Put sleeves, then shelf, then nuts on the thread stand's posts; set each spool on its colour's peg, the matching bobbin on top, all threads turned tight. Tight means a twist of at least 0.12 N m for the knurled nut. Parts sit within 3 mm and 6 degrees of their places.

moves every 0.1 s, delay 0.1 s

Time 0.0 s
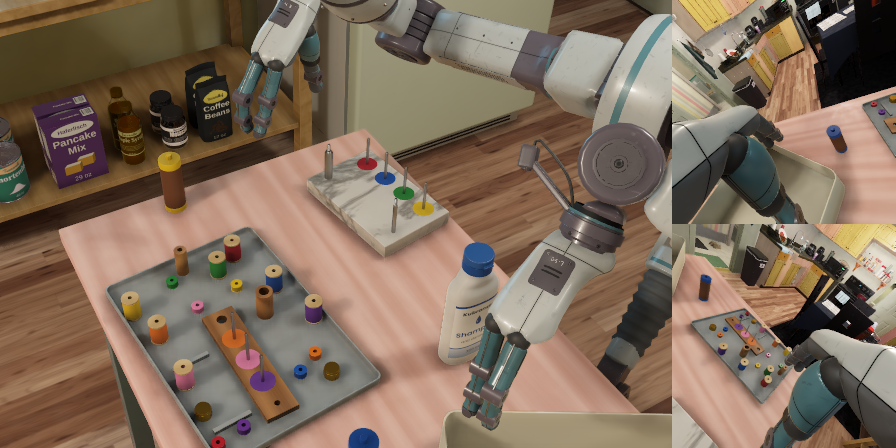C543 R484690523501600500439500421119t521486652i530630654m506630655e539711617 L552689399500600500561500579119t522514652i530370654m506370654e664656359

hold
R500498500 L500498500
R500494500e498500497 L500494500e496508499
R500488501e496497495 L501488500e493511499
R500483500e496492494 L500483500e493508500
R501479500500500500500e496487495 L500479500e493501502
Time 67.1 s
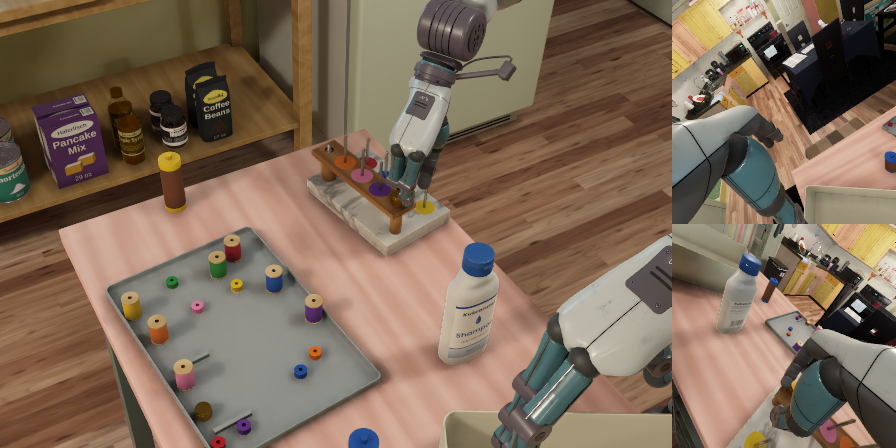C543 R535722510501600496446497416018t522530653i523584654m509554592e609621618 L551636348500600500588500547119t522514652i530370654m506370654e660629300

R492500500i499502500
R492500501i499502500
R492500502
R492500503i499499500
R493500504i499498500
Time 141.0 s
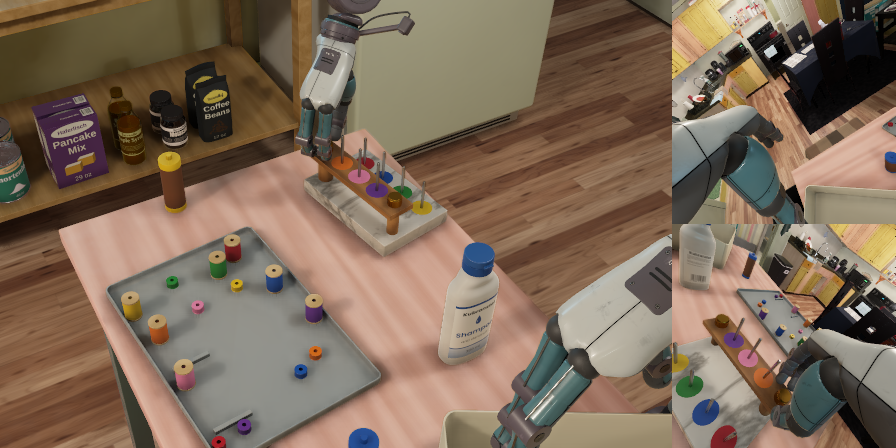C543 R500722541499600499466499406033t521531653i534585655m509585654e598622613 L551636348500600500588500547119t522514652i530370654m506370654e660629300

R499501500500486500500
R500500500
hold
hold
hold
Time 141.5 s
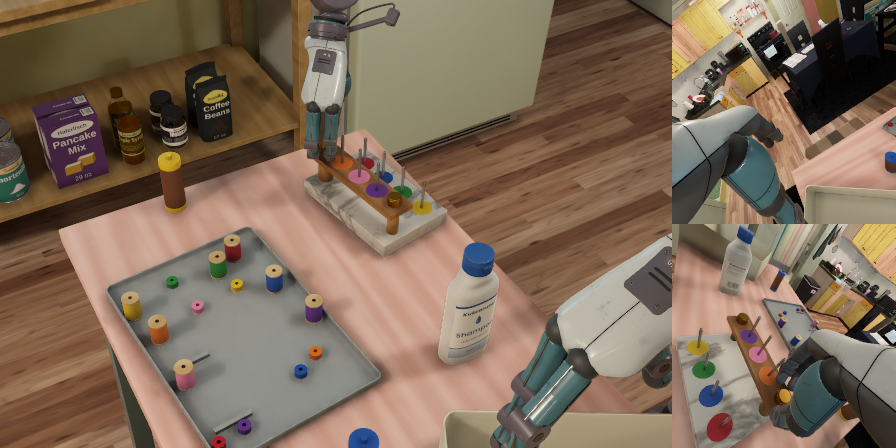C543 R500722540499600499477499403033t521531653i534585655m509585654e596625612 L551636348500600500588500547119t522514652i530370654m506370654e660629300

R498500500t500502500i500498500m500499500
R497499500t500505500i500494500m500495500
Rt500508500i500491500m500492500
Rt500510500i500489500m500490500
Rt500509500i500494500m500496500
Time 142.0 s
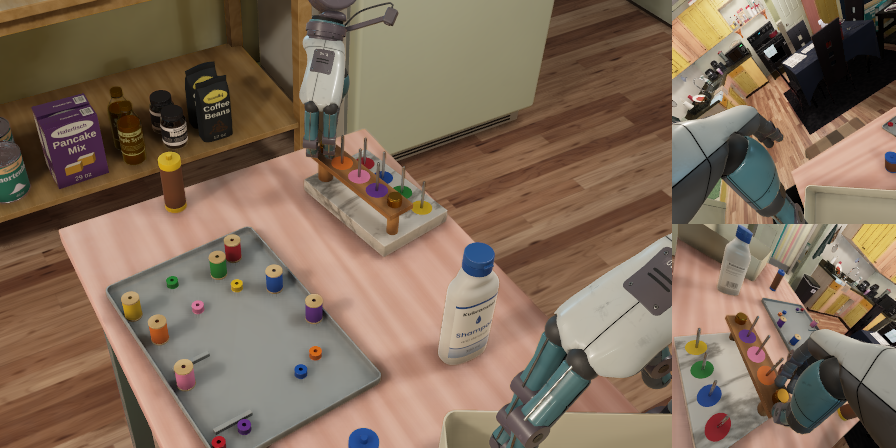C543 R499722540499600499477499403021t521537653i534578655m509579654e596625612 L550636348500600500588500547119t522514652i530370654m506370654e660629300

Rt500497500i500495500m500495500
Rt501505498i499495498m500498499
Rt502519494i498489496m500492497
Rt504531489i497486494m499489494
Rt504534487i497484494m499488494
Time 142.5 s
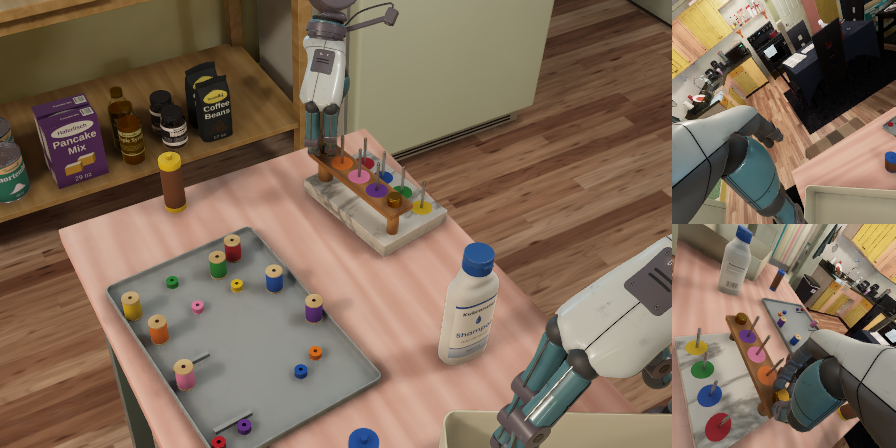C543 R500722541499600499477499403012t521539653i534573654m509572653e596625612 L550636348500600500588500547119t522514652i530370654m506370654e660629300

Rt504534487i497483494
Rm499488495
Rt504531488
Rt504529489i496485494m500489495
Rt504526491i496486495m500491496
R500500499500501500500t503524491i497487495m500492496
R500500499500506500500t503523492i497488495m499493497
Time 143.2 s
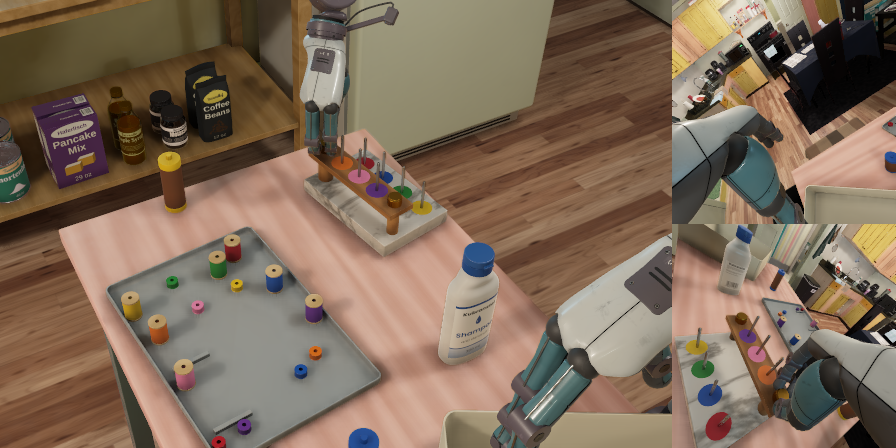C543 R499722541499600499477499403011t521540653i534573655m509572653e596625612 L551636348500600500588500547119t522514652i530370654m506370654e660629300

R499500499499512500500t503521493
R499500499499515500500i497489496m500494497
R499500499500516500500m500493497
R499500499500516500500t505522493i498488496
R499500499499516500500t506523493m499491496
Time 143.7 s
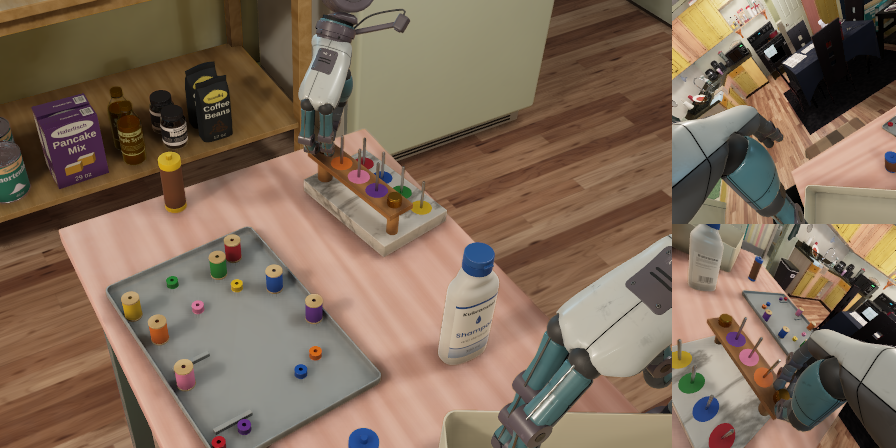C543 R500722540500600499453499412012t518540653i534572654m509573654e599620614 L551636348500600500588500547119t522514652i530370654m506370654e660629300

R500500500500516500500
R500501500500517501500t509523493
R500500500500516501500
R499500500500516500500t510520493
R499500499500516500500
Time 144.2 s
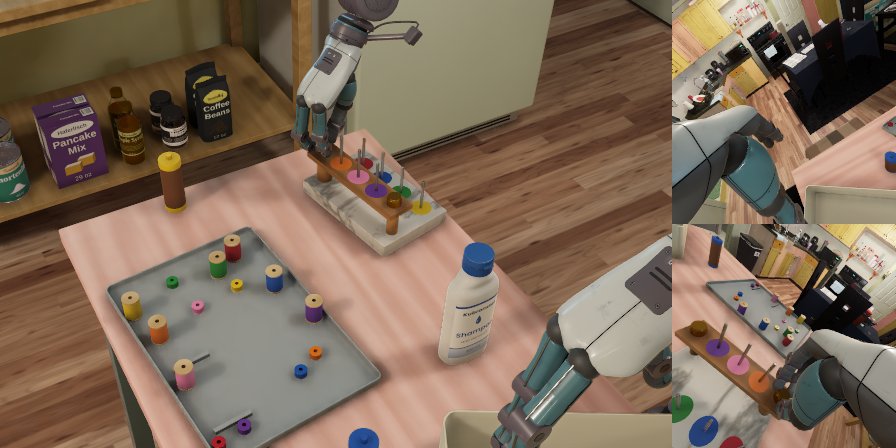C543 R500722541499600499432499427010t517541652i535571655m508573654e601615614 L551636348500600500588500547119t522514652i530370654m506370654e660629300

R499500499499516500500
R499500500499512501500
R499500500500508500500t511522493
R500499500500506500500
R500500500500506500500t512523493m500490496
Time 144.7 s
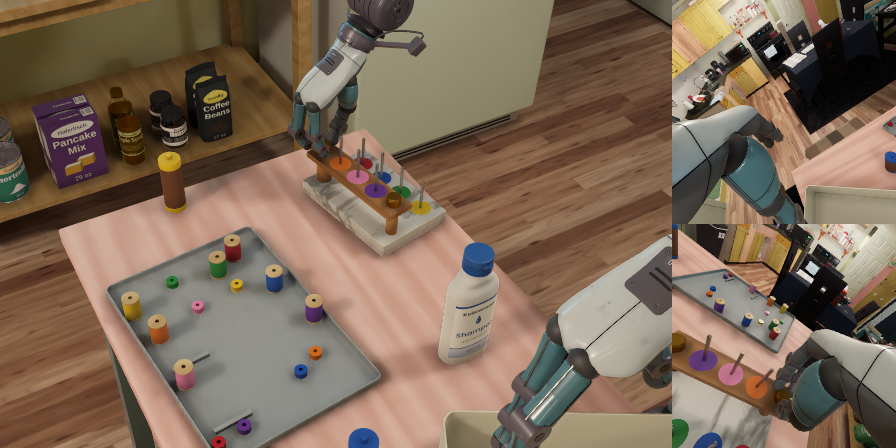C543 R500722540500600499418499443010t517541652i535571654m508573654e601609612 L551636348500600500588500547119t522514652i530370654m506370654e660629300

R500500500500506500500
R500499500500506500500
R499499500500506500500
R499500500500506500500t513521493
R500500500500499500500
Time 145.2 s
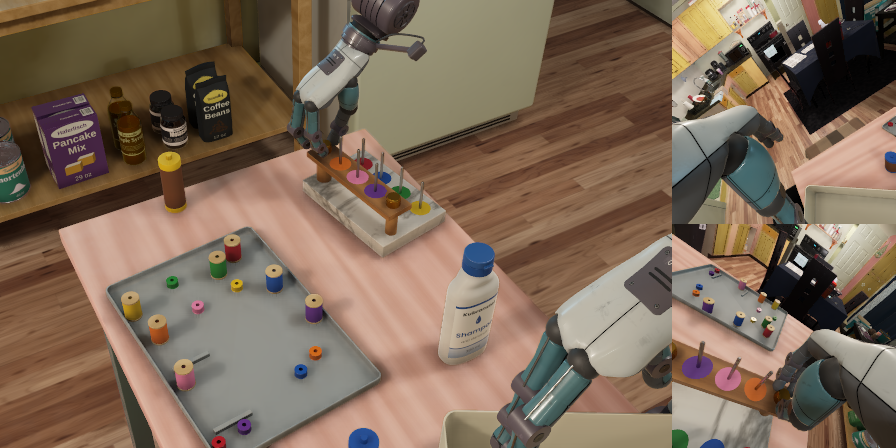C543 R500722540500600499413499451010t517541652i535571654m508574654e601608612 L551636348500600500588500547119t522514652i530370654m506370654e660629300

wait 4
Rt509514496i497492497m500494497
Rt502503499i499498499m500498499
Rt500499500i500501500m500501500
hold
Rt501500500i500501500m500501500
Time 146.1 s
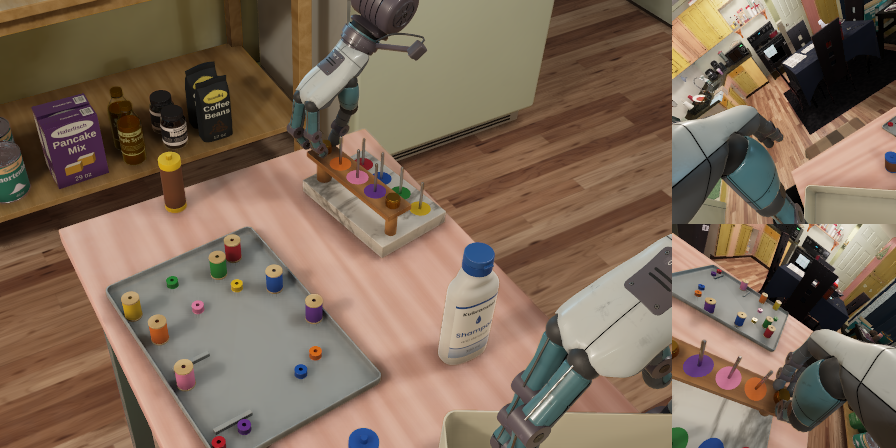C543 R500722540500600499414499449015t517539653i535573655m508575654e601608612 L551636348500600500588500547119t522514652i530370654m506370654e660629300

Rt501500500i500501500m500501500
Rt501497500i500504500m500504500
Rt503492500i500511500m500508500
Rt503491500i499514499m500510500
Rt502495500i499508500m500506500
Rt501499500i499502500
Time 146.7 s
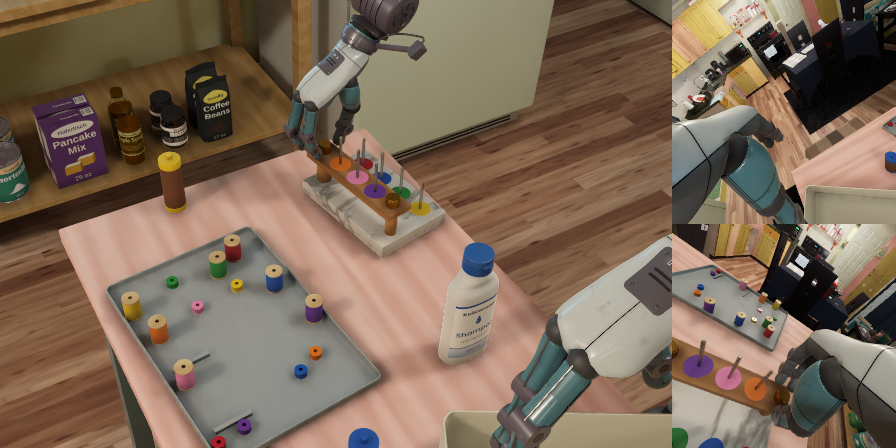C543 R500722540500600499414499449033t520531653i534585654m508584654e601608612 L551636348500600500588500547119t522514652i530370654m506370654e660629300

hold
R500498500
R500490500
R502481498500498500500
R505471493500494500500
R510468487500489500500
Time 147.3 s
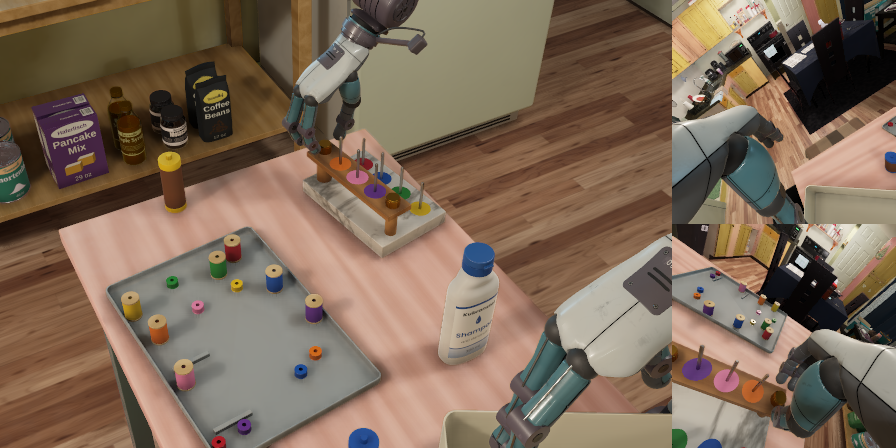C543 R500717540500600499415499447034t521531653i534585654m509585654e603604612 L550636348500600500588500547119t522514652i530370654m506370654e660629300

R515475480500484500500
R519487475500482500500
R520495474500481499500
R519497476500481499500
R519497476500481499500
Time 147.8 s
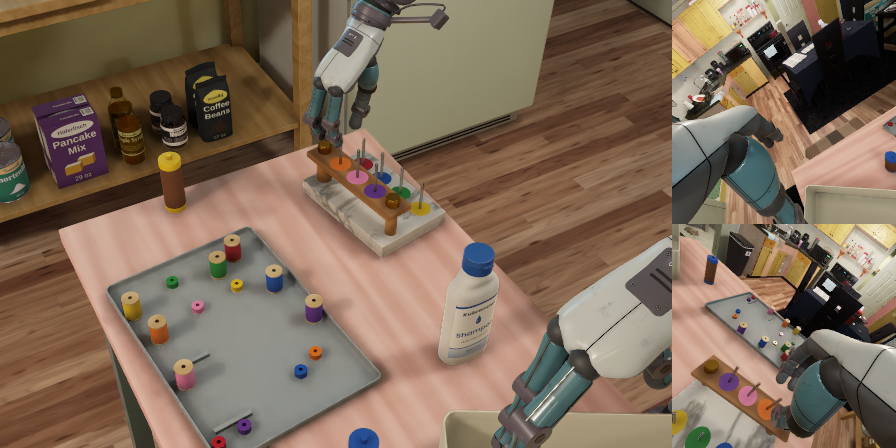C543 R508708530499600499432499427034t521531653i534585654m509585654e606603613 L551636348500600500588500547119t522514652i530370654m506370654e660629300

R518497476500481499500
R518496476500481500500
R518497476500481500500
R518499476500481499500
R517503476500481499500
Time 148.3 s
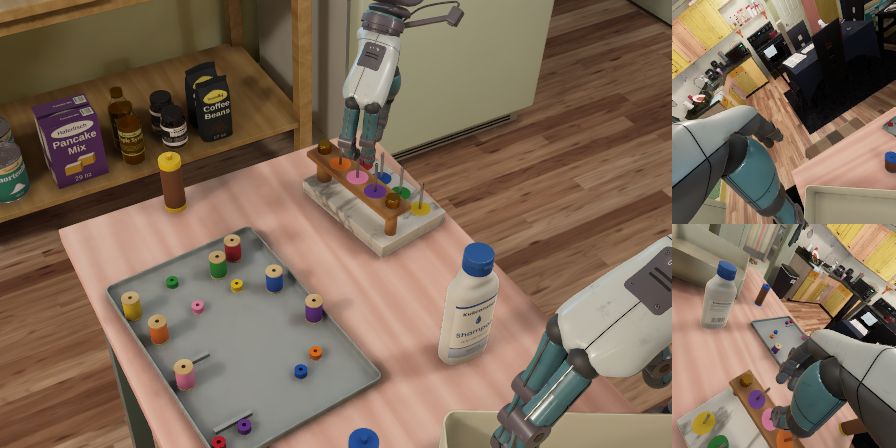C543 R519706517499600499464499407034t521531653i534585654m509585654e603612614 L551636348500600500588500547119t522514652i530370654m506370654e660629300

R517510477500481499500
R515518481500481499500
R511528486500481499500
R506533491500483499500
R503530496501489500500
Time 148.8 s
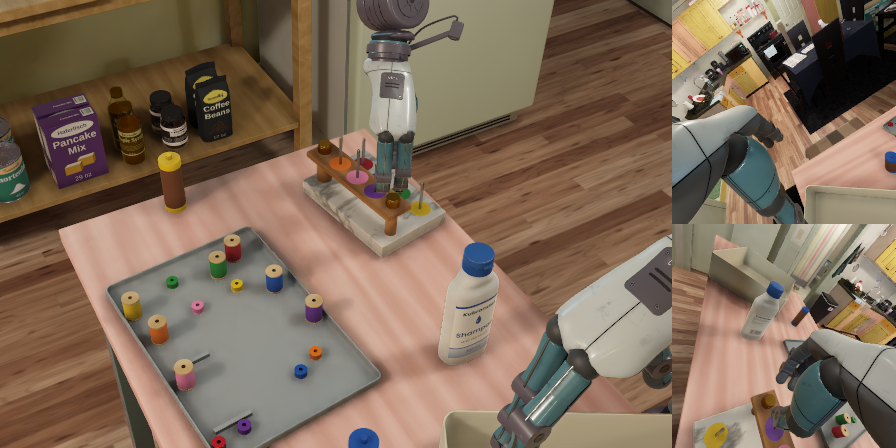C543 R526712507499600499495499400034t521531653i534585654m509585654e597622612 L551636348500600500588500547119t522514652i530370654m506370654e660629300

R501520499501495500500
R501509500500498500500
hold
hold
hold
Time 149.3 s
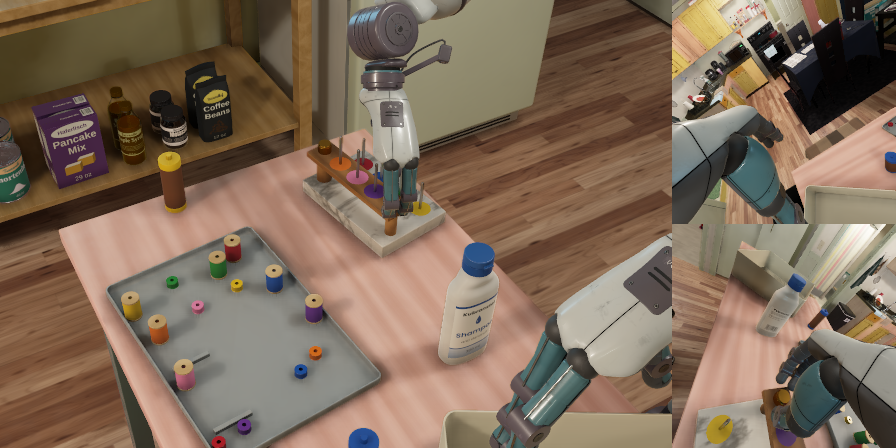C543 R527721506500600499506499400034t521531653i534585654m509585654e593628611 L551636348500600500588500547119t522514652i530370654m506370654e660629300

Rt501501500i500498500m501498500
R499500500t501505500i500495500m501495500
R499500500t501508500i500492500m500492500
Rt500510500i500490500m500490500
Rt500509500i500495500m500495500
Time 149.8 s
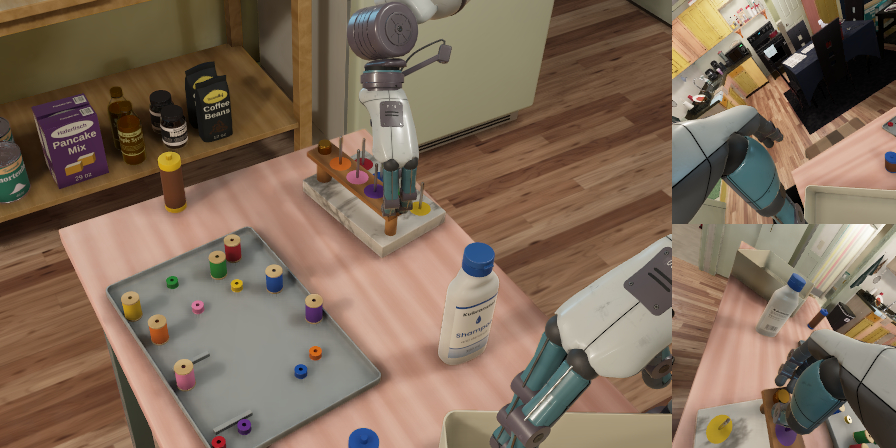C543 R527722506500600499506499400019t522537653i534577655m509577654e592628611 L551636348500600500588500547119t522514652i530370654m506370654e660629300

Rt500496500i500495500m500495500
Rt501506498i499497499m500497499
Rt502520494i498491497m499491496
Rt503533488i497486494m499487493
Rt503533487i498486494m499486493
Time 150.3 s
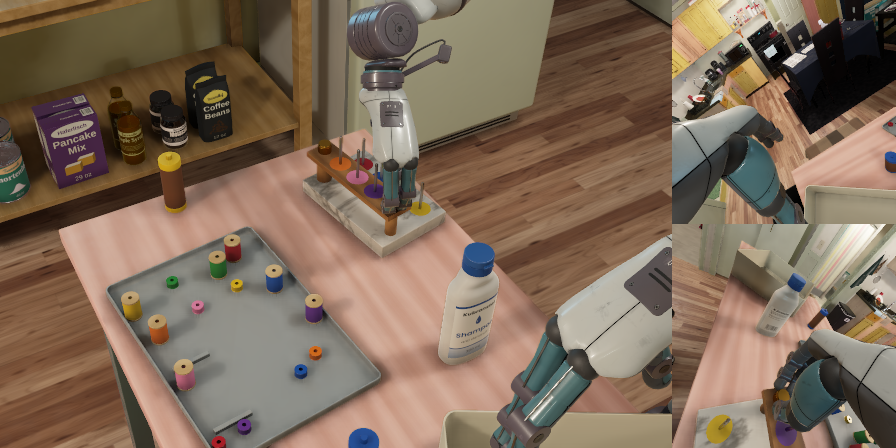C543 R527722506500600499506499400013t522539653i533573654m509573654e592628611 L550636348500600500588500547119t522514652i530370654m506370654e660629300

R500500499500502500500t503533487i498484494m499485493
R500500499500508500500
R500499499500514500500
R500499499500516500500t503531488i496487495m499486494
R500500499499516500500t503530488
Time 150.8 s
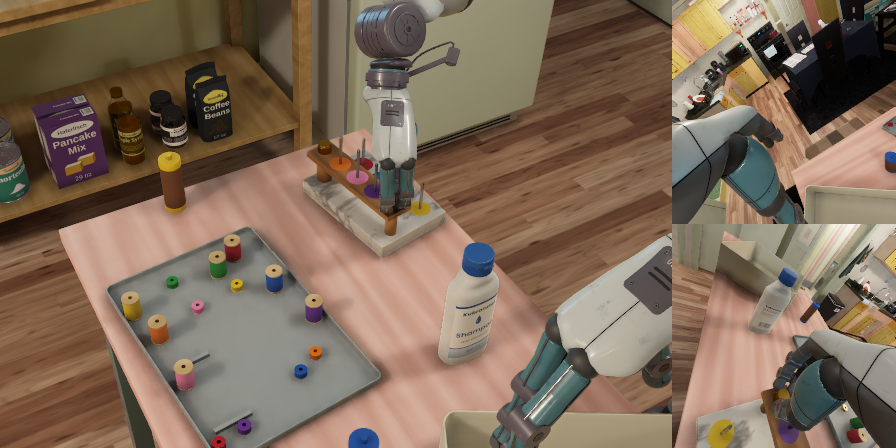C543 R527722506500600500489500401011t522541653i534572654m509573654e595624612 L551636348500600500588500547119t522514652i530370654m506370654e660629300

R500500499499516501500t503528489i497488495m499487494
R499500499500517501500t503528490i498488496
R499500499500517500500t502527490m499488495
R499500499499516500500
R500500499499516500500t502526491
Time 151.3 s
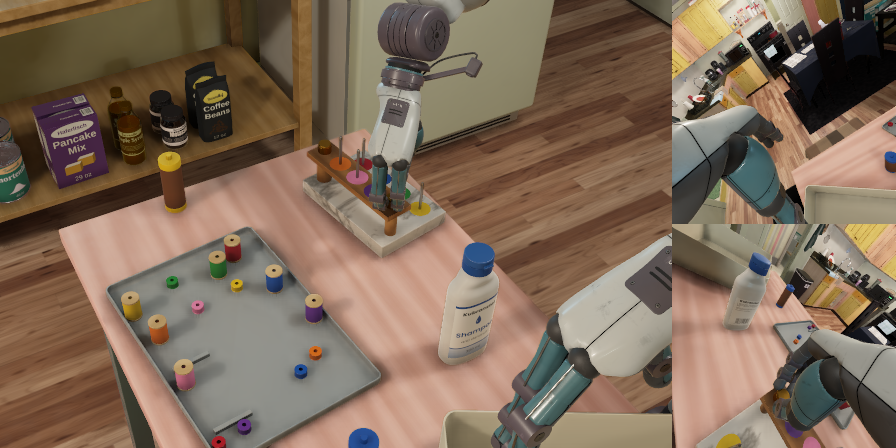C543 R527722506500600500463500407012t522540653i534572654m509573654e597619612 L551636348500600500588500547119t522514652i530370654m506370654e660629300

R500500499500516501500t502525491i498489496m499489495
R500500499500516501500
R500500499500516500500t502524492
R499500499499517500500
R499500499500517500500
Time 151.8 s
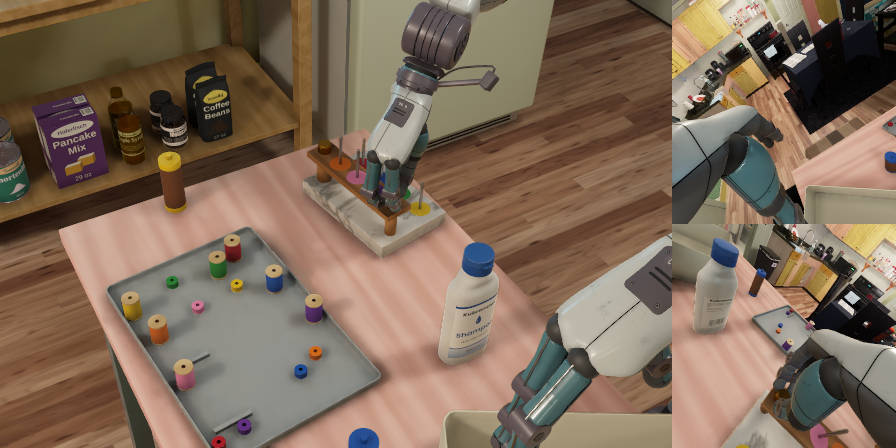C543 R527722506500600499435500424012t521540653i534572654m508573654e599615613 L551636348500600500588500547119t522514652i530370654m506370654e660629300

R499500500500517501500
R499500500500516501500
R499500500500516500500
R499500499500517500500
R499500499500517500500
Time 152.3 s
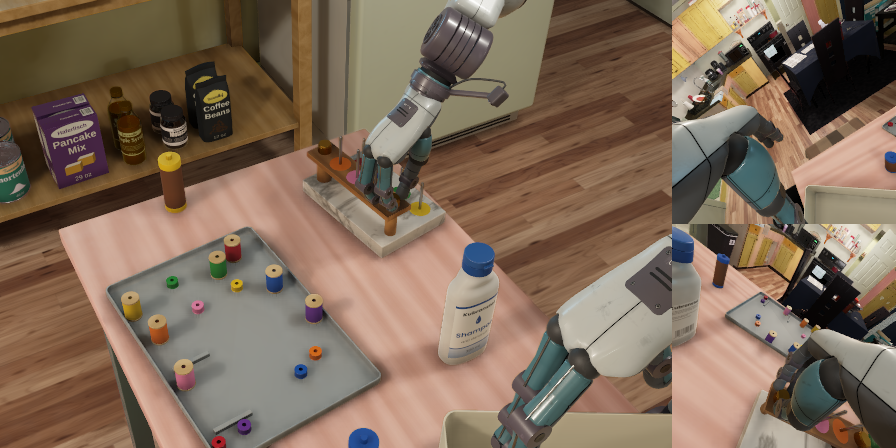C543 R527722506500600499417500444012t521540653i534572654m508573654e599617613 L551636348500600500588500547119t522514652i530370654m506370654e660629300

R499499500500517501500
R499500500500517501500
R499500500500517500500
R499499500500516500500
R500499500501516500500
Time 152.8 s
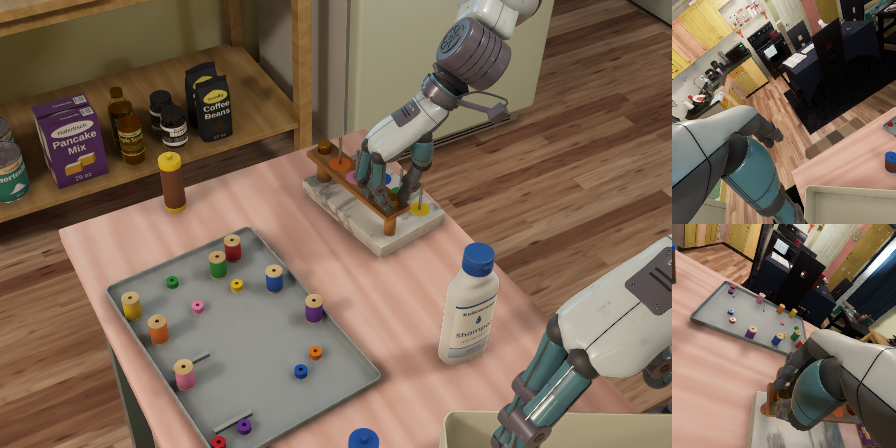C543 R527722506500600498404500471011t520540653i534572654m508573654e597622613 L551636348500600500588500547119t522514652i530370654m506370654e660629300

R500500500501516500500t504523492i497490496
R500500500500517500500
R500500500500517500500
R500500500500514500500
R500500500501508500500
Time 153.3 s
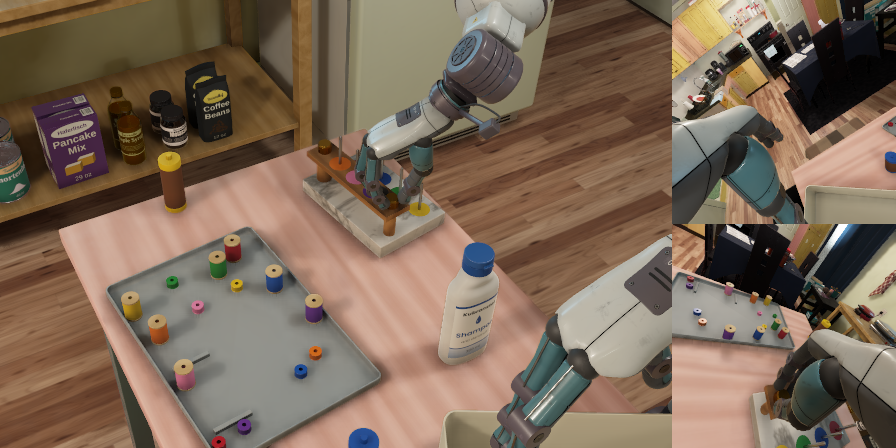C543 R527722506500600499400500500011t520541653i533572654m508573654e593629611 L551636348500600500588500547119t522514652i530370654m506370654e660629300

hold
hold
R501500501500500500500t504522492i498490496m500490495
Rt502510497i499495498m500495498
R500500500t500499500i500499500m500499500
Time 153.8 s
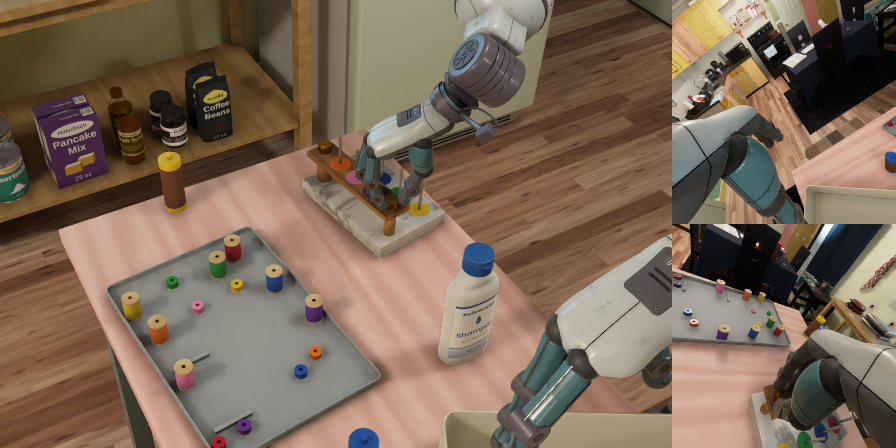C543 R527722506500600499400500505012t521541653i533573654m508574654e591631610 L551636348500600500588500547119t522514652i530370654m506370654e660629300

Ri500501500m499500500
Rt500499500m500501500
Ri500501500
Rt500499500i500502500m500502500
Rt501495500i500507500m500507500
Rt501491500i500511500m500511499
Rt501494500i500508500m501508500
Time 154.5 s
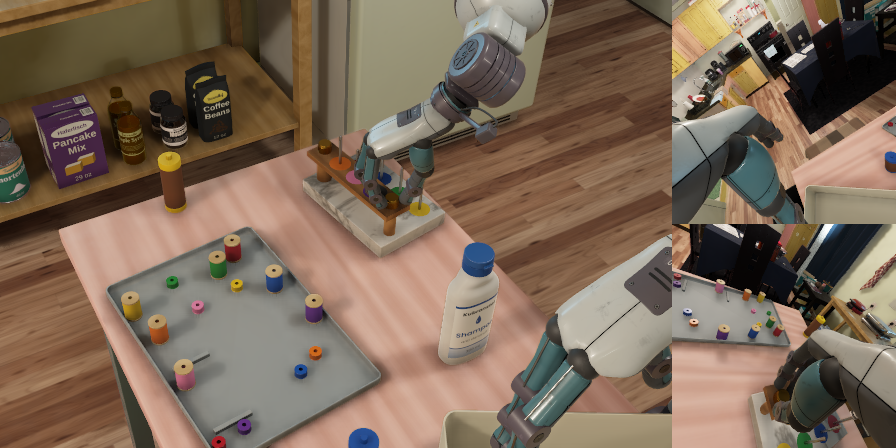C543 R527722506500600499400500505023t520535653i534579654m508579655e591631610 L551636348500600500588500547119t522514652i530370654m506370654e660629300

Rm501503500
hold
Rt500501500
hold
R500501501
R500501501500487500500
R500501500500469500500
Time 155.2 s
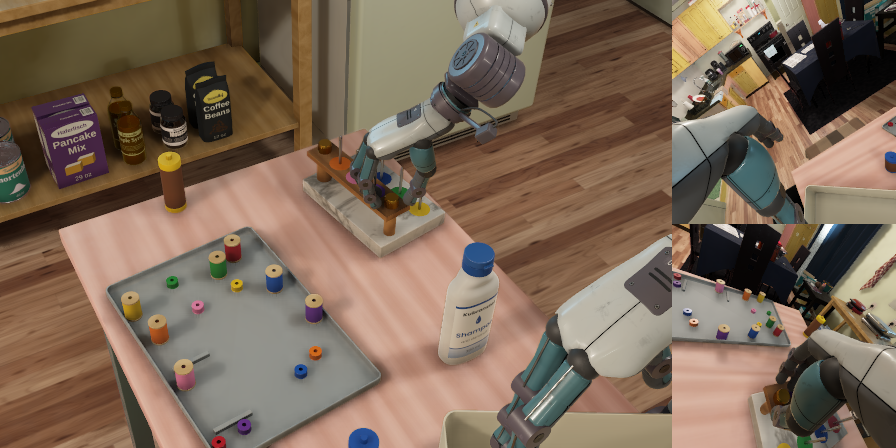C543 R527722506500600499400500503032t521532653i534585654m509585654e591631610 L551636348500600500588500547119t522514652i530370654m506370654e660629300

R501500501500460500500e522471508
R501500501500460500500
R500499501500464500500
R499499501500470500500
R499500500499474500500
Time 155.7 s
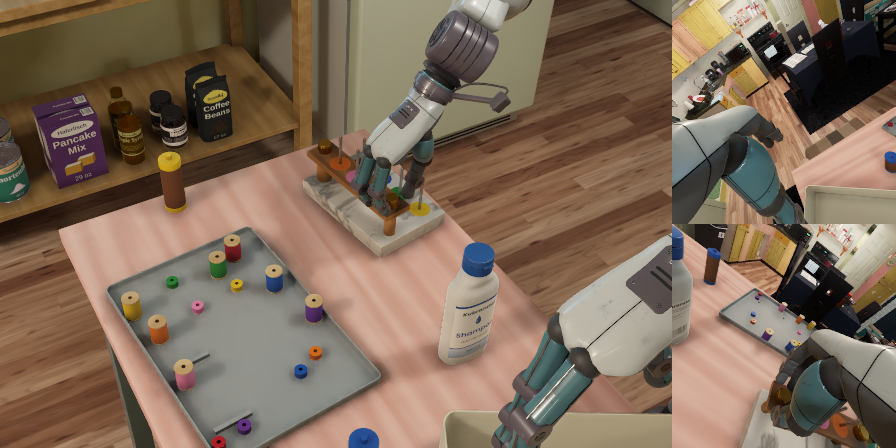C543 R527722506500600501419500442032t521532653i534585654m509585654e599619613 L551636348500600500588500547119t522514652i530370654m506370654e660629300

R499500500499476499500
R499499500500477499500
R499500501500478500500
R500501500500479500500
R500500500500479499500
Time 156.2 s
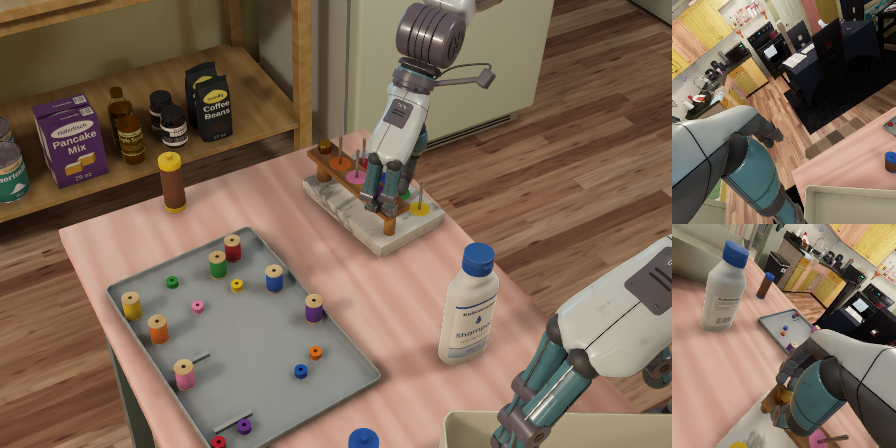C543 R527722506499600500453500412032t521532653i534585654m509585654e598616612 L551636348500600500588500547119t522514652i530370654m506370654e660629300

R500500500500477499500
R499500500500473500500
R500500500500469500500
R500500500500472499500
R499500500500483499500
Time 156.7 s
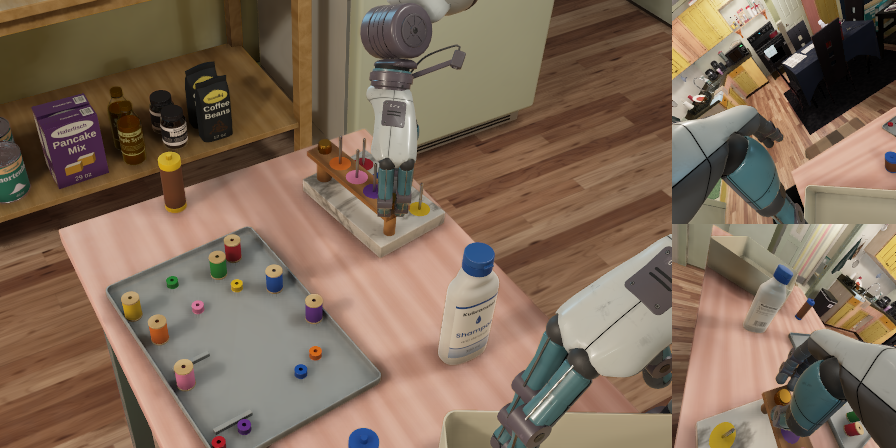C543 R527722506499600499499499400032t521532653i534585654m509585654e593625611 L551636348500600500588500547119t522514652i530370654m506370654e660629300

hold
hold
hold
Rt500502500i500498500m500498500
R499499499t500505500i500495500m500494500
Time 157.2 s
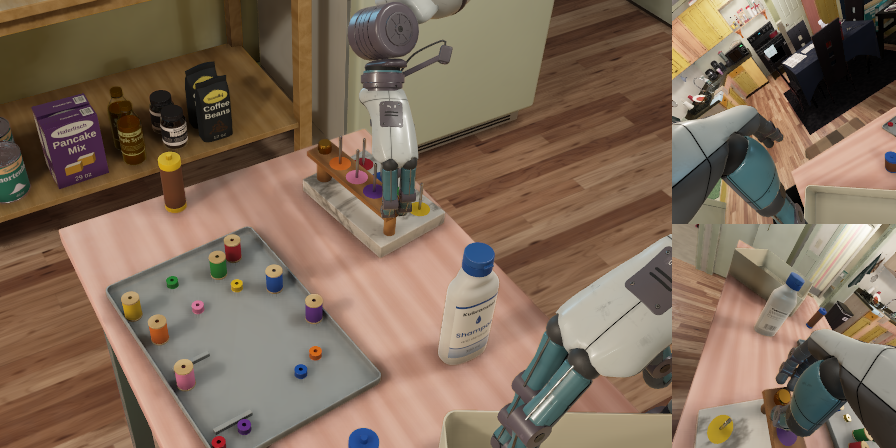C543 R527722506500600499504499400032t521532653i534584654m509584654e592627610 L551636348500600500588500547119t522514652i530370654m506370654e660629300

Rt500508500i500491500m500491500
R499500500t500510500i500490500m500489500
Rt500503500i500495500m500495500
Rt500497500i500495500m500496500
Rt501506498i499497499m500497498
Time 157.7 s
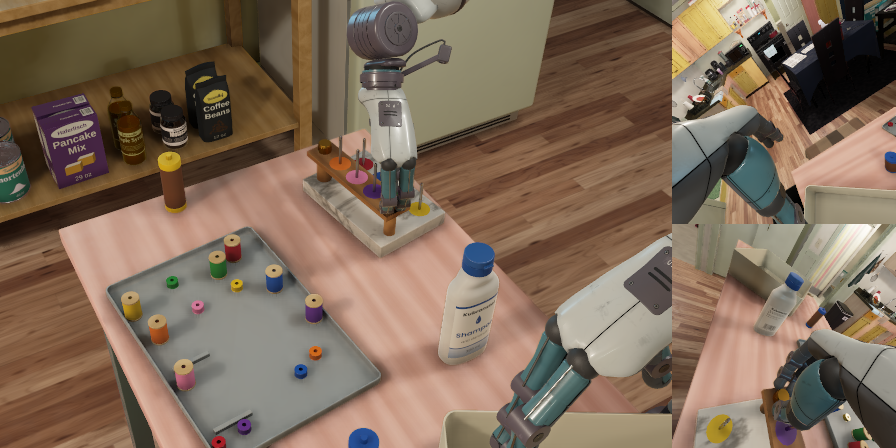C543 R526721506500600499504499400017t521537653i534574655m509574655e592627610 L551636348500600500588500547119t522514652i530370654m506370654e660629300

Rt502521494i498492497m499491496
Rt503533488i498487495m499486493
Rt504535486i498486494m499485493
Ri497485494m499485493
Rt503532487
Rt503531488
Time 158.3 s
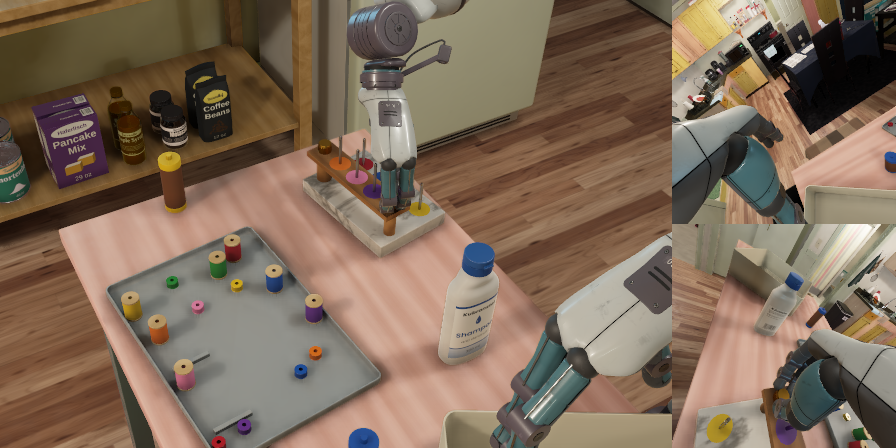C543 R526722506500600499504499400012t522541653i534573654m509573654e592627610 L551636348500600500588500547119t522514652i530370654m506370654e660629300

Rt503530488i498486495
Rt502529489i498487495m499486494
R500500499500501500500t502528490m499487494
R500500499500507500500t502527490i498488496
R500500499500513500500t502526491m499488494
R500500499500516500500i498489496
R500500499499516500500t503525491
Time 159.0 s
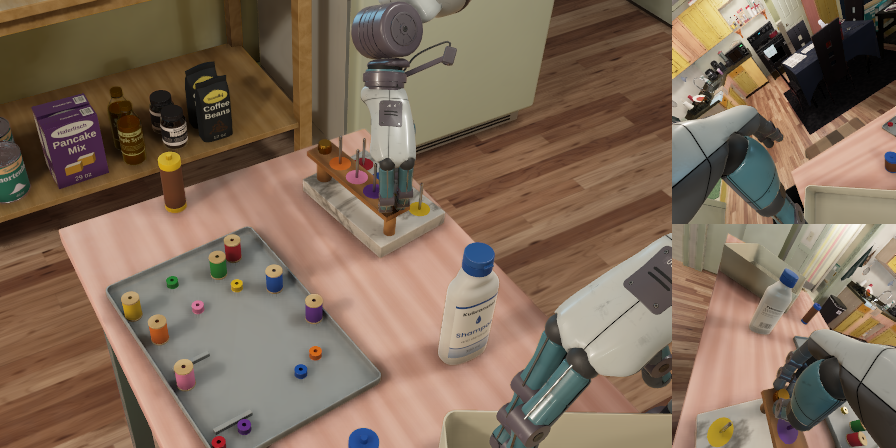C543 R526722506500600500491500400012t520540653i534572654m509573654e594624611 L551636348500600500588500547119t522514652i530370654m506370654e660629300

R500500499499516500500t504524492i497491497m499488495
R499500499500516500500
R499500499500517501500
R499500499500517501500
R500500499500516500500t505523492
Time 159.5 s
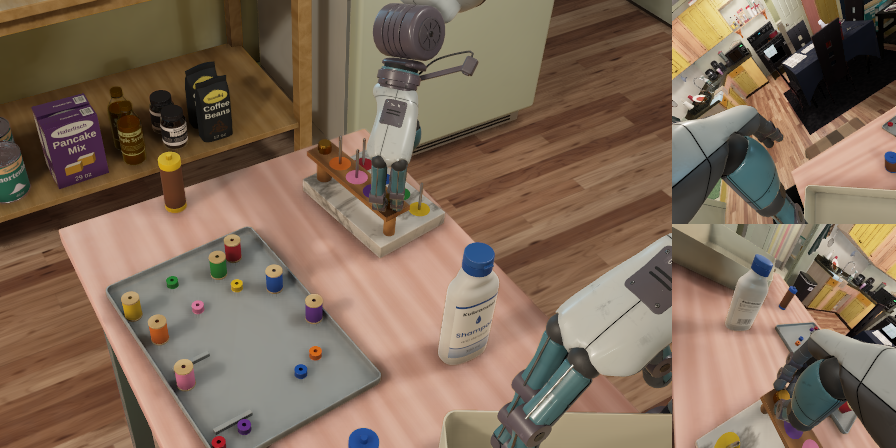C543 R526722506500600500463500407012t519540653i533572654m509573654e597617612 L551636348500600500588500547119t522514652i530370654m506370654e660629300

R500500500499516500500e501487498
R500500500499517500500
R500500500500516500500
R500500500500512500500t507523493
R500500500500508501500
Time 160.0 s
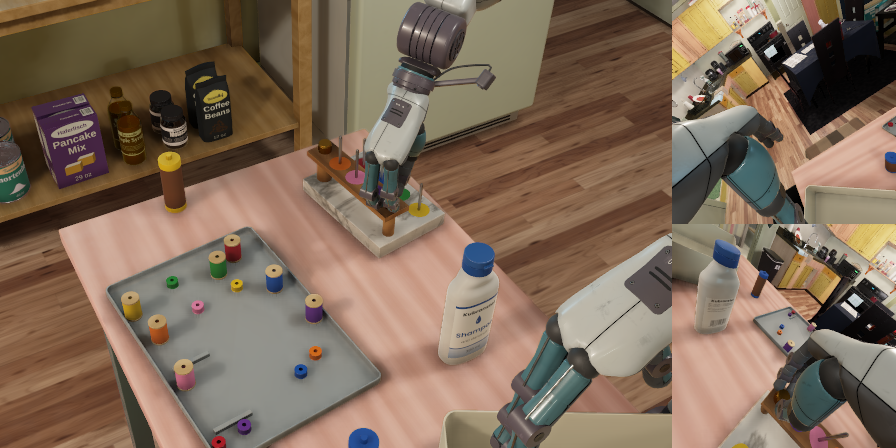C543 R526722506501600499438500421012t518541652i533572654m509574655e597613612 L551637348500600500588500547119t522514652i530370654m506370654e660629300

R500500500500506501500
R500500500500506500500
R500500500500506500500t509522493
R500500500500506500500
R500500500499506500500t509521493i498492497m499488494
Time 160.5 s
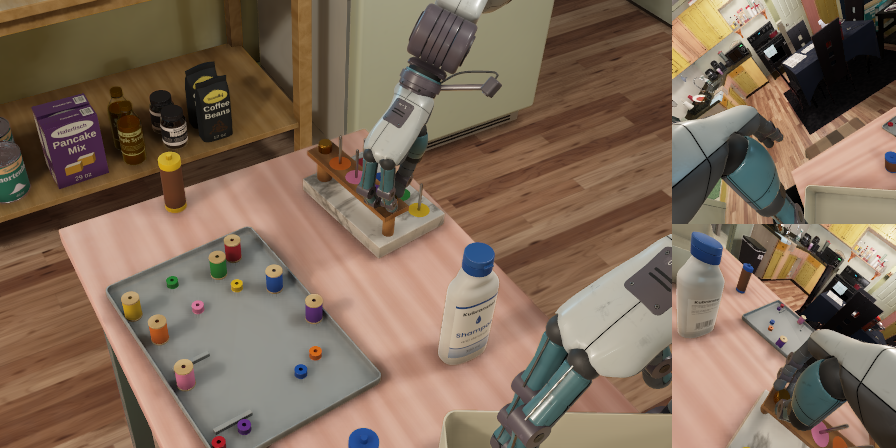C543 R526722506500600499431500428012t518541653i533572654m509574655e598614612 L551636348500600500588500547119t522514652i530370654m506370654e660629300

R500500500499506500500
R500500500500506500500
R500500500500506500500t509522493
R500500500500506500500t509523492i498490496m499487494
R500500500500506500500
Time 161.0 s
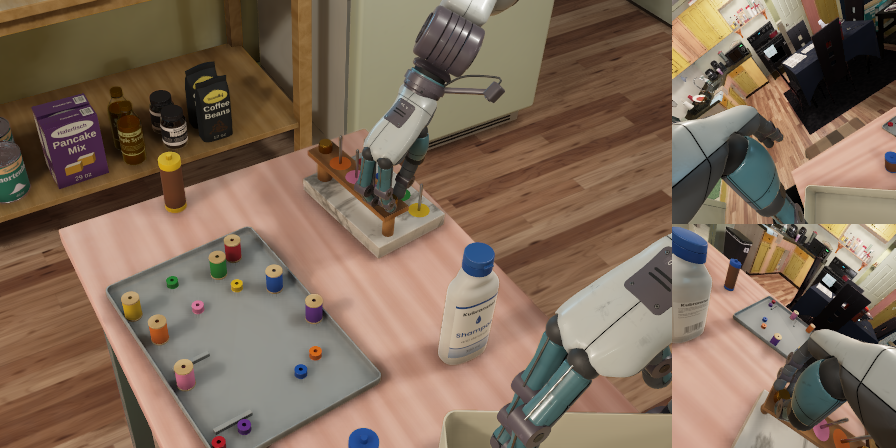C543 R526722506500600499423499436012t519541653i533572654m508574655e598615612 L551636348500600500588500547119t522514652i530370654m506370654e660629300

R500500500500498500500
hold
hold
hold
hold
R500500500500506500500t509525491i498488495m500486493
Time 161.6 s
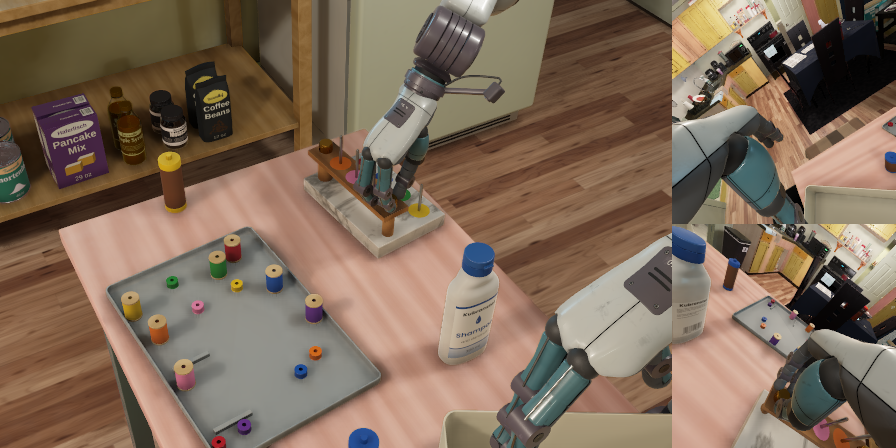C543 R526722506500600499424499435011t520541652i533572654m508574654e598615612 L551636348500600500588500547119t522514652i530370654m506370654e660629300

R500500500500513500500
R500500500500516500500
R500499500499515500500m499485493
R500499500500511500500
R500500500500500500500
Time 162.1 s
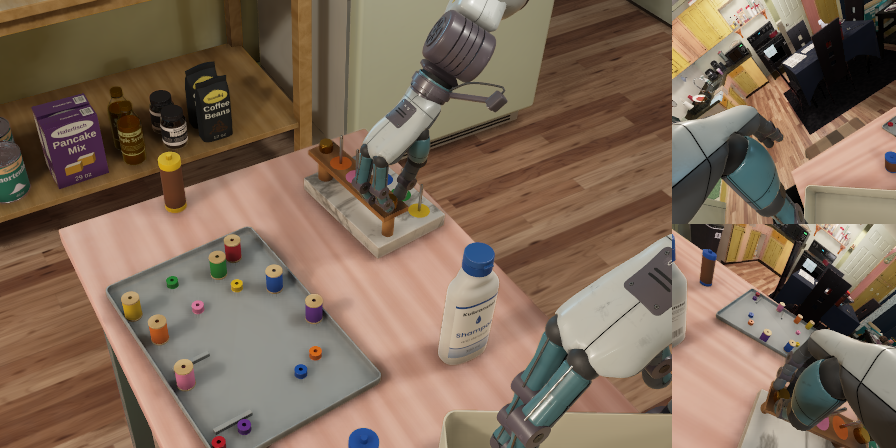C543 R526722506500600499413500450011t519541652i534572654m508574654e598617613 L551636348500600500588500547119t522514652i530370654m506370654e660629300

hold
hold
hold
hold
R500500500500502500500t510525491i497487495
R500500500500507500500
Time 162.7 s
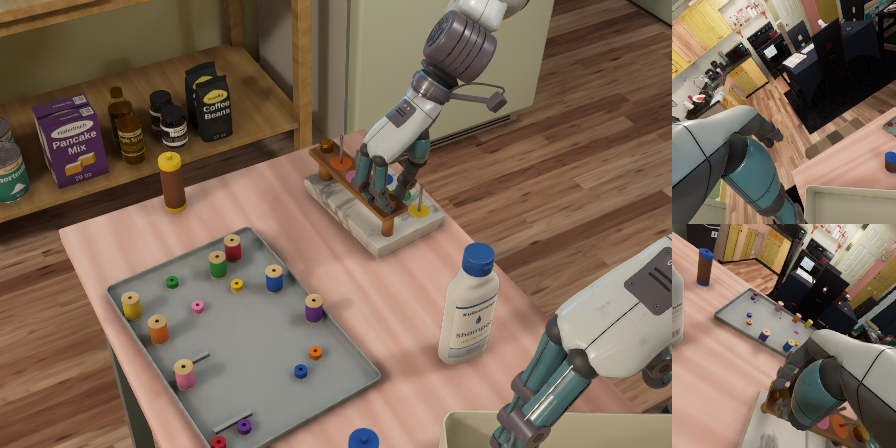C543 R526722506500600499413500450010t520542652i535572654m508573654e598617613 L551636348500600500588500547119t522514652i530370654m506370654e660629300

R500500500500513500500
R500499500500516500500
R500500500500517500500
R500500500500516500500
R500501501500516500500
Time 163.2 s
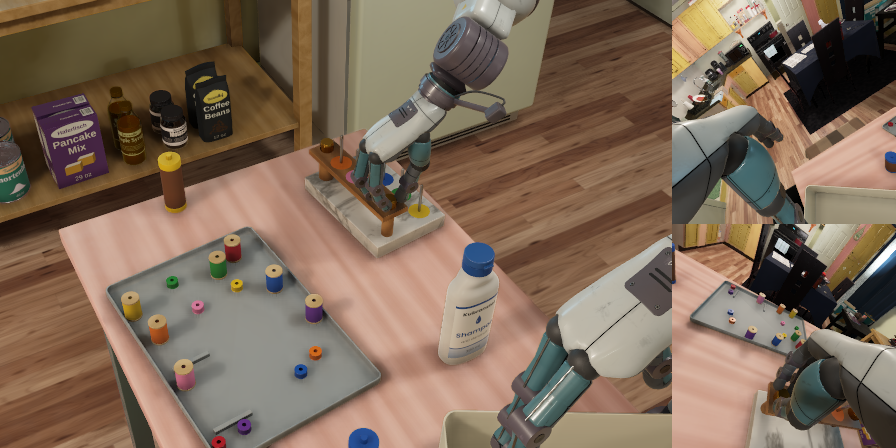C543 R526721506501600498404500473010t522542652i534571654m508574654e596622612 L551636348500600500588500547119t522514652i530370654m506370654e660629300

R500500500500499500500
Rt505523492m500485492
R500502501
Rt500520493m500484492
hold
R500500500
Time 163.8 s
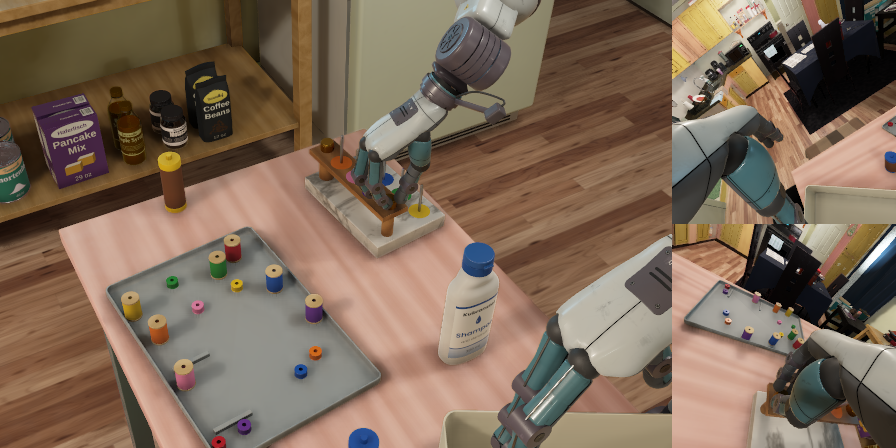C543 R526721506501600498404500473006t527545652i534570653m508573654e596622612 L551636348500600500588500547119t522514652i530370654m506370654e660629300

Rt499520492i497490496
hold
Rt498519493i498491497
Rt498518493m500485492
Rt499509497i499496498m500493496
Rt501500500i499500500m499500500
Ri500501500m500501500
Rt501500500m500501500
Rt500500499i500501500m500501500
